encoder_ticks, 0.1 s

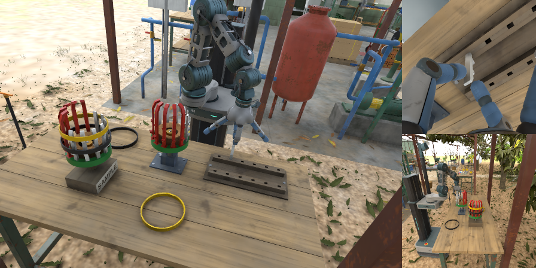R joints 1 -63 1 134 0 45 48, 353 236 139, 0 0 -100, 97 24 0, 16, tips 0 -18 158, 124 0 138, 0 17 158, -124 0 138. Torso joints 566. Base. Camera 1211 314 714, -80 -21 -56, -32 94 10
2060,1332,2065,3570,2045,2556,2598,16,0,-18,158,124,0,138,0,17,158,-124,0,138,566,0,0,2048

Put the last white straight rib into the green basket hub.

2060,1332,2070,3575,2046,2544,2598,6,0,-13,158,124,0,138,0,11,158,-124,0,138,566,0,0,2048
